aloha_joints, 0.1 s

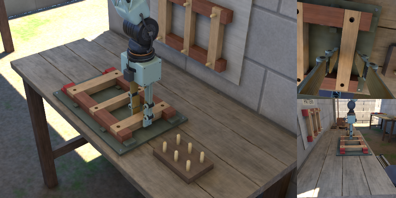R joints 3 47 110 0 23 -2, 760 -34 849, 0 0 -100, 0 -100 0, 54. Torso joints 164. Camera 74 -920 1693, 52 64 -57, 78 -63 0
[0.046, 0.821, 1.918, -0.002, 0.404, -0.042, 0.30, 0.164]

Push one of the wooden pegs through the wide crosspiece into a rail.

[0.046, 0.813, 1.920, -0.002, 0.410, -0.043, 0.30, 0.164]
